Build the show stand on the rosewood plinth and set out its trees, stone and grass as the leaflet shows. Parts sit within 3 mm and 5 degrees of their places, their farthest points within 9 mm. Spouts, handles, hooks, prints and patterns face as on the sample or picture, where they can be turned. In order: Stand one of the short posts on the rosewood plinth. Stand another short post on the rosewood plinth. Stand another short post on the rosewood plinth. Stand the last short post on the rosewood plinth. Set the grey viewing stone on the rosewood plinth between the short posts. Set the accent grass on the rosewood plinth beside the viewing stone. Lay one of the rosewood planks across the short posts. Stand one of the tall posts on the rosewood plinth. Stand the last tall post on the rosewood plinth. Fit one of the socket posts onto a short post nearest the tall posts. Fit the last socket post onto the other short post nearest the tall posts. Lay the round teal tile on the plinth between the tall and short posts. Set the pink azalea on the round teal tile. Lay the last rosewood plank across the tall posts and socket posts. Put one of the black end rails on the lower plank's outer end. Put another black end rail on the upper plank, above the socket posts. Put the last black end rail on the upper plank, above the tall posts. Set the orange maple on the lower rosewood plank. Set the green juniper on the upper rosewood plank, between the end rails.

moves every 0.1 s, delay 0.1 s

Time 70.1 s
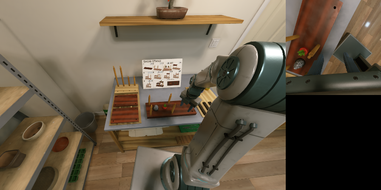C546 R569632347502600502559500419050e543519284

R499500501 B481501472
B491500489
R499501502 B492500510
B484500530
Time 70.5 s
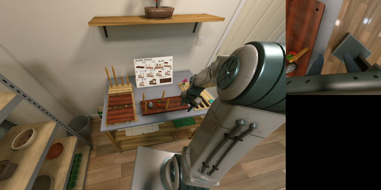C546 R569632347502600502559500419050e543519282

R498499499 B472499547
B462498560
R499499499 B457498567
R500500500500499500500 B456497568
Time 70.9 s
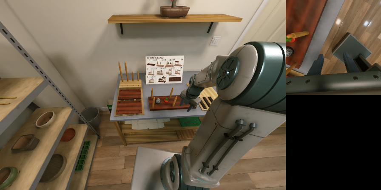C546 R568632347502600502559500419050e545519284

R500500500 B460498564
B466498554
B476499537
B488499519
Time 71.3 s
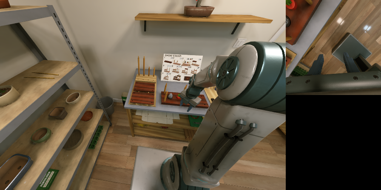C546 R568632348503600502559500420050e544519283

R502500501
R502501501500501500500
hold
hold
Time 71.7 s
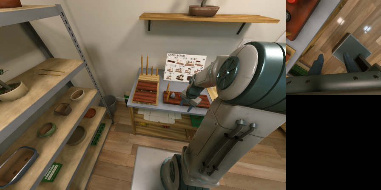C546 R568632347503600502559500419050e543519281

hold
hold
R495505505503493500500 B500500500
R490510511505486500500
